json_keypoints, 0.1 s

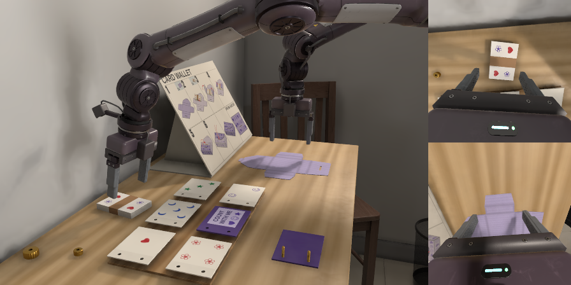R 542 4 60, 0 0 -100, -91 -41 0, 98. L 592 550 67, 20 5 -98, 25 -97 0, 88. Base. Camera -109 1010 406, 66 -69 -29, -72 -69 -1
{"right": {"points": [542.3, 4.3, 179.6, 596.2, 28.4, 59.6, 488.4, -19.5, 59.5]}, "left": {"points": [567.5, 544.1, 184.0, 605.2, 498.0, 66.7, 577.9, 602.5, 66.6]}, "base": [0.0, 0.0, 0.000]}

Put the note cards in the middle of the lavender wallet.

{"right": {"points": [543.1, 4.6, 165.8, 597.1, 28.6, 45.9, 489.3, -19.3, 45.7]}, "left": {"points": [567.7, 544.5, 183.5, 605.6, 498.5, 66.1, 578.2, 603.0, 66.1]}, "base": [0.0, 0.1, 0.000]}
